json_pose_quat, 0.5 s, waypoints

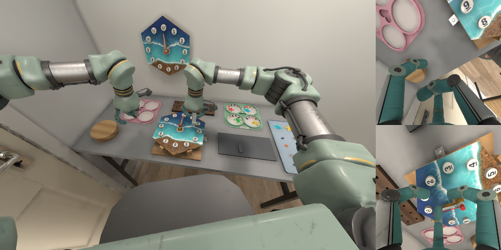R 519 -104 105, 0 1 -100, -31 95 1, 36, tips 0 -26 133, 22 13 133, -22 13 133. L 519 177 151, 10 17 -98, -49 -85 -19, 46, tips 0 -28 102, 28 -16 147, -28 -16 147. Base. Camera 104 -12 555, 64 -10 -76, -15 -99 0
{"right": {"position": [0.519, -0.104, 0.105], "rotation": [0.000, -0.158, 0.987, 0.003], "gripper": 0.036, "thumb": [0.000, -0.026, 0.133], "index": [0.022, 0.013, 0.133], "middle": [-0.022, 0.013, 0.133]}, "left": {"position": [0.519, 0.177, 0.151], "rotation": [0.093, -0.961, 0.259, -0.027], "gripper": 0.046, "thumb": [0.000, -0.028, 0.102], "index": [0.028, -0.016, 0.147], "middle": [-0.028, -0.016, 0.147]}, "base": [0.000, 0.000, 0.000]}

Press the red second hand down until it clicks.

{"right": {"position": [0.522, -0.129, 0.072], "rotation": [-0.001, -0.159, 0.987, 0.002], "gripper": 0.035, "thumb": [0.000, -0.025, 0.132]}, "left": {"position": [0.519, 0.176, 0.151], "index": [0.027, -0.016, 0.147], "middle": [-0.028, -0.017, 0.147]}}
